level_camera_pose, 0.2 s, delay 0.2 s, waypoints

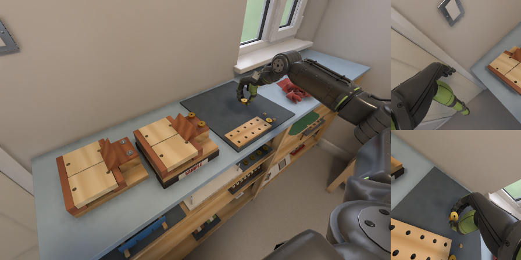R 204 412 615, -1 100 3, -52 -4 85, 19, tips 16 29 124, 24 64 125, 6 64 125, -10 43 56, -22 42 51. L -500 199 177, 0 100 0, 45 0 -89, 96, tips 15 12 123, 21 -106 124, 4 -106 125, -13 -107 122, -28 -104 102. Base. Camera 517, 0 69 73, 100 0 0
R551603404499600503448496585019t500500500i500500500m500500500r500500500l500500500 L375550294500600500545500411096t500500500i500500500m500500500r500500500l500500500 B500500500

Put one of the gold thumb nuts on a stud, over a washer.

R529596394498600503442496581005t501510497i498495499m500494498l501499501 L375550294501600500545500411096t500499500
